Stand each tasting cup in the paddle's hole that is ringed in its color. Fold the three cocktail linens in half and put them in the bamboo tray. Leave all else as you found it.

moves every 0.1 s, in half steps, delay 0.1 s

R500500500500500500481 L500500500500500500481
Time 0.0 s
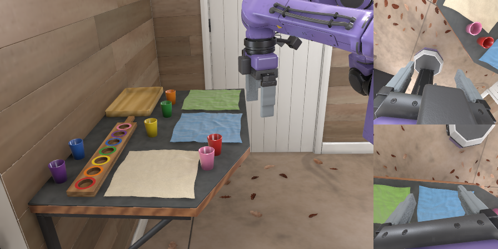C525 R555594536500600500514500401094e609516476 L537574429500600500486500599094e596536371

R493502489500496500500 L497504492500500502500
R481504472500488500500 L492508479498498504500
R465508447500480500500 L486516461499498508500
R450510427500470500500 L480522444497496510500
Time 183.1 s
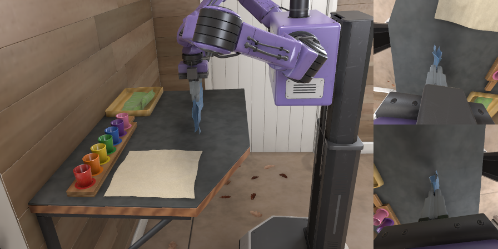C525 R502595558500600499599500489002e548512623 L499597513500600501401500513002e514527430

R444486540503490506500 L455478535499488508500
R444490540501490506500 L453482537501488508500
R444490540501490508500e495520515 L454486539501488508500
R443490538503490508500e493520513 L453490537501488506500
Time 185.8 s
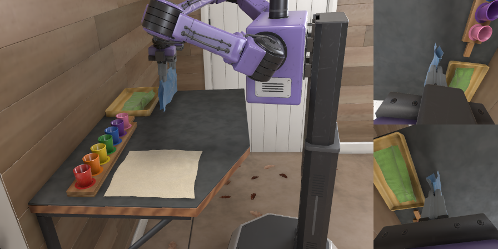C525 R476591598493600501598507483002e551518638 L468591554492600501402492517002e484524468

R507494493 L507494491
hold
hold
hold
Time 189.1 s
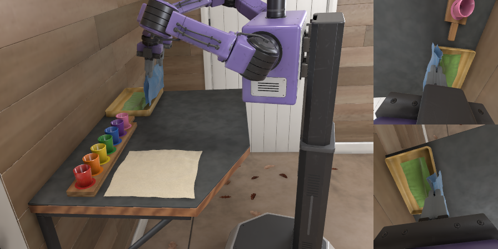C525 R459590614482598503597518485002e547524641 L452590570482598502403482515002e479525486

R438500542503498512500 L442502542501498512500
R434500539503498512500 L440500538501498512500
R431502533503498514500 L435500533501498514500
R429502529502498516500 L433500529503498514500
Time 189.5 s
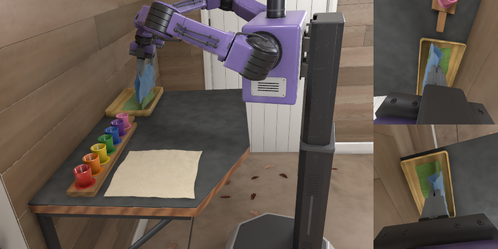C525 R448591622476597503596524487002e543527640 L442591577476597503404476513002e480528495

R428502525502498516500e468530483 L430502525504500516500
R428500523502500516500 L430502523502500516500
R426502520502500516500 L428504521502500516500
R426502520502500516500 L430504519502498516500
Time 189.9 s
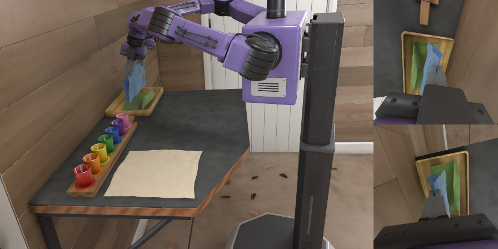C525 R436591626468595504594532488002e537532636 L430591582467594504406467512002e481532502

R426508520504498518500 L430508519504498516500
R427512517504498518500 L431512517504498516500
R435522513504500516500 L437520514502500516500
R447528509501500514500 L449528509501500514500
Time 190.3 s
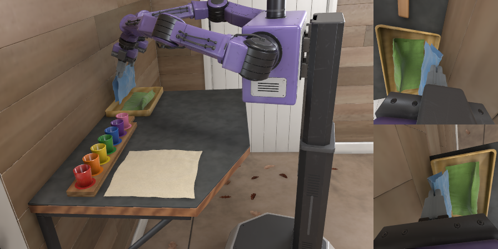C525 R423593630459591505591541490002e530537630 L417593585459591505409459511002e483538510

R460530506501500510500 L462530506501500510500
R474524503501500508500 L474526505501500508500
R486514501
L496506500
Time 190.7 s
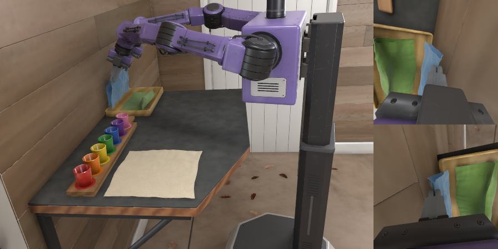C525 R416598631454589505588546490002e525543626 L411598587454589505412454511002e484544515

hold
hold
hold
L500500500
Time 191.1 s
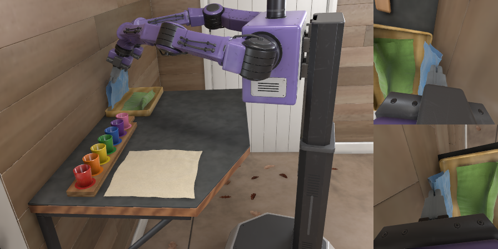C525 R416598631454588506588547490002e525544625 L411598586453588505412453511002e484545515

R500500500
hold
R502504498500500502500 L502504500
R502510498 L502510498502500502500
R506520497501500506500 L504520498502500504500
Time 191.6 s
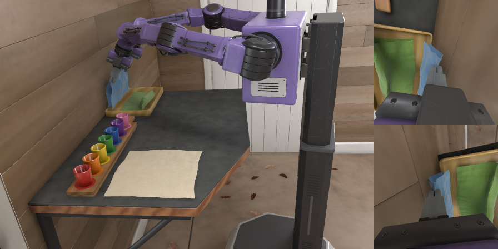C525 R416598631453588506588547490002e525544625 L411598587453588505412453511002e484545515

R508526499501500506500 L506526497503500506500
R514530497501498508500e520502534 L512530499501500508500
R518528498 L520528498
R522526498501500506500 L526526497501500506500
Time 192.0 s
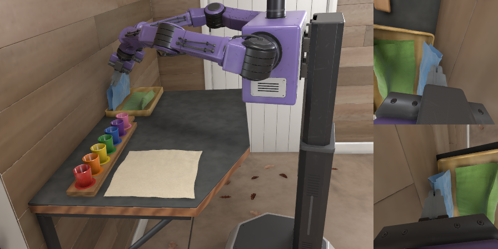C525 R417602631451587506586550490002e527544629 L411602586451587506414450510002e482544512

R526524497501500506500 L526524497
R528522495501500506500 L526524495501500506500
R528522495 L526524495
R528524495500500504500 L528522497501500506500
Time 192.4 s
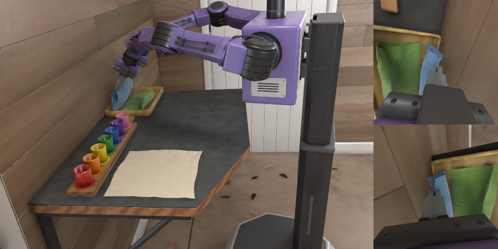C525 R420606630448585506584553490002e532542635 L415606586448585506415448510002e481543508

R526524497500500504500 L528524497500500504500
R526524497501500506500 L526524497501500506500
R526524497501500506500 L526524495
R526522497501500506500 L526524497501500506500
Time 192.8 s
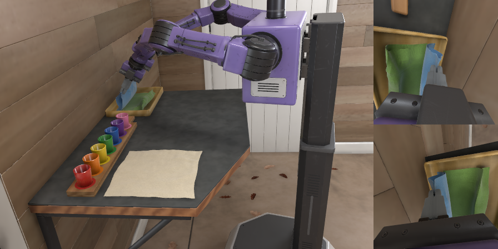C525 R426611629445583507583555491002e535541638 L420611585445583507417445509002e480542506

R528524497500500504500 L528522497
R528524497500500504500 L528524497501500506500
R528524497500500504500e518498516 L528524495501500506500
R526524495501500506500 L526524495501500506500
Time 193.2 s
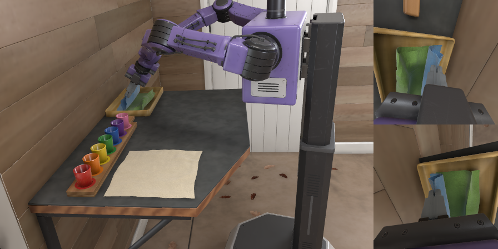C525 R430615629443582507581558491002e538539641 L424615585443582507419443509002e479541505

R526524495501500506500 L526524497
R526524495501500506500 L526524497500500504500
R528524497500500504500 L528524497501500506500
R528522497501500506500 L528522495501500506500
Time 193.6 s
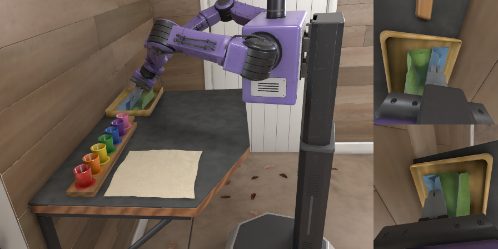C525 R435619628440579507579561491002e541539643 L430619584440580507421440509002e479541505

R528520497501500506500 L530520497501500506500
R528516495501500508500 L528516497501500508500
R528514497501500508500 L528514497501500508500
R524510498501500508500 L524510496501500508500
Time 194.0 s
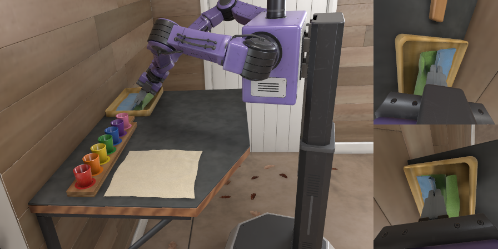C525 R440623628437577508577564491002e544539645 L435623584437577508423437509002e480541506

R520506498501500506500 L518506496501500506500
R512502497500500504500 L512504499
L506502499500500502500
hold
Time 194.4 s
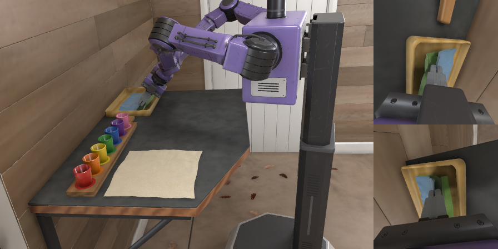C525 R443624627434574508574567491002e547540648 L438624583434575508426434509002e480540507

hold
R500500500500500500517 L500500500500500500517
hold
hold
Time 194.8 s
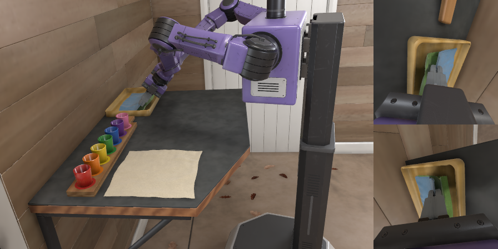C525 R443624627434574508574567491016e547540648 L438625583434574508426433508004e480540507

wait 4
L500498500
hold
hold
hold
R508492499 L508492497
R518482498 L516484496
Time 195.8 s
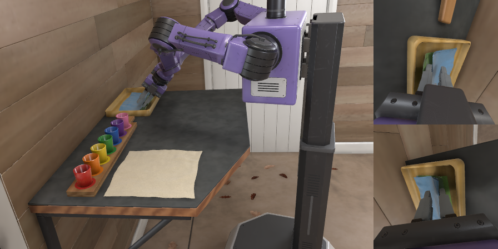C525 R443624627434574508574567491019e547540648 L438624583434575508426433508019e480540507

R530470497 L526472495
R538462494 L534466495
R542458494500500496500e538476514 L538460494500502498500
R543458492499502490500e535472511 L539460492497502494500
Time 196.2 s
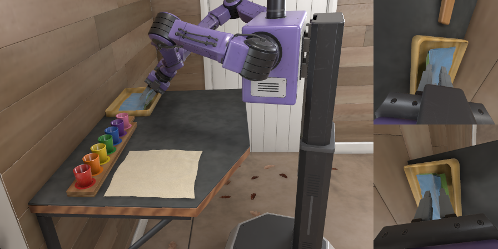C525 R449619627433574508574567491019e551537650 L443620582434574508426433508019e481537506

R543460492498504484500e528466503 L537462492497504488500
R545462487498504482500 L537462490496504482500
R547468483496504480500 L537464486498504480500
R550472479496506478500 L538466482498504478500
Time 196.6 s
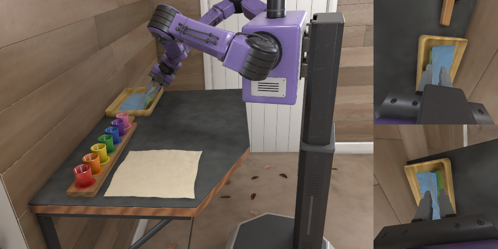C525 R456612625440580508579561489019e557532651 L449613581440579508422439511019e481531503

R554480476493512475500 L536476480496510476500
R556486472493518473500 L532484481493516475500
R555492470493522471500 L526492479491520473500
R557496466493522471500 L526494479491522473500
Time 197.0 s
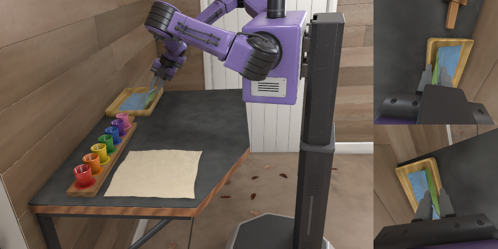C525 R466609621453588509586548481019e560526650 L456609578452587510415451518019e480528496

R557498466491522471500e494478484 L526496475491522471500
R557498466491520473500 L528498475493522473500
R553498469491518475500 L528498475493520473500
R547498471494516477500 L524498478494518477500
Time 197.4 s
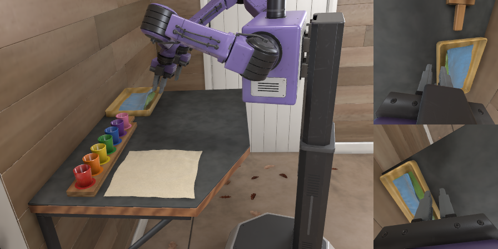C525 R475608615469595510589532468019e559521647 L460608574468594511411467532019e478529489

R538498476496514480500 L518498482494514480500
R530500481497512486500 L515500486495510486500
L509500493497506492500
R510500497
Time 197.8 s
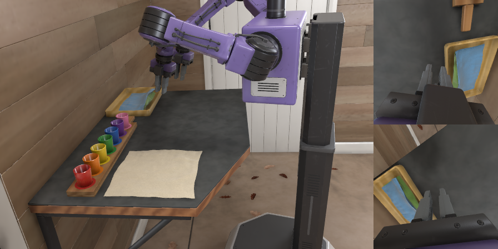C525 R482608611480598509589522460019e558518644 L463608570480598509411478540019e477530485

R502500500500500498500
hold
hold
R500500500
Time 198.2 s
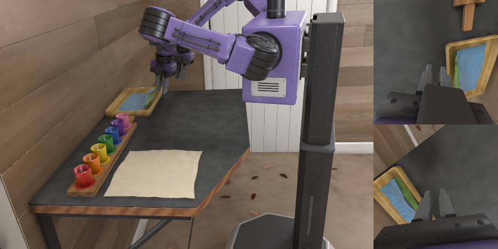C525 R482608611481598509589521459019e558518644 L464608570481598509411479541019e477530485

B500500507
B500500519
R500500498 L500498498 B500500535
B500500548
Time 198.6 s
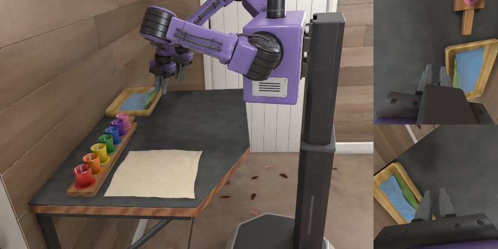C525 R480608608481598508590521462019e556518644 L463608567480598508410479538019e478530483

R497500494 L497500494 B500500560
B500500569
R500498498 L500500496 B500500575
R500498498 B500500578
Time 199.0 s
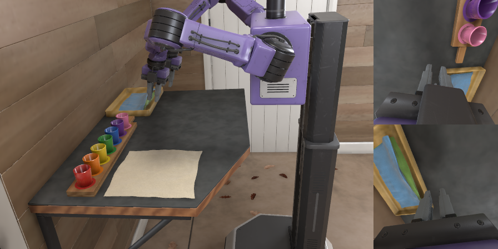C525 R467608588480598505595521479019e537518638 L457608545479598505405479522019e486530466

B500500579
B499500577
B499500572
B500500565
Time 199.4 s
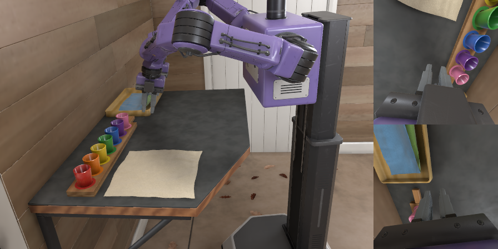C525 R456608561479598500598521500019e513517625 L456608516479598501402479500019e502530446

B500500555
B500500543
R500500504 L498500504 B499500529
B500500515
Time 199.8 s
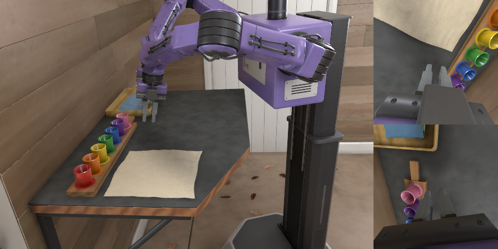C525 R452608542479598497597521515019e498517612 L459608498479598498403479486019e516530434

R501500506
L500500504
hold
L500500500
